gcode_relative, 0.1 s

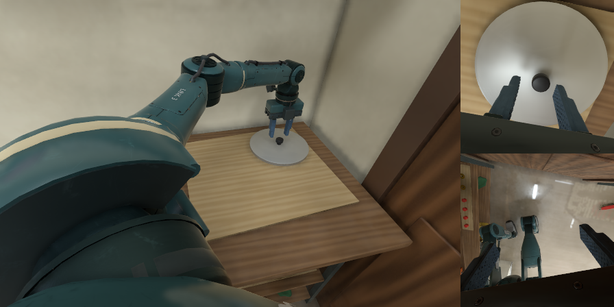R 338 -239 251, 0 0 -100, 1 -100 0, 110. L 563 469 68, -1 1 -100, 93 -38 -1, 46. Base. Head 55 40. Camera 78 70 484, 43 63 -65, 82 -57 0

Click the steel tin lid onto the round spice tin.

T2 G91 G1 X1.1 Y-0.6 Z-0.8
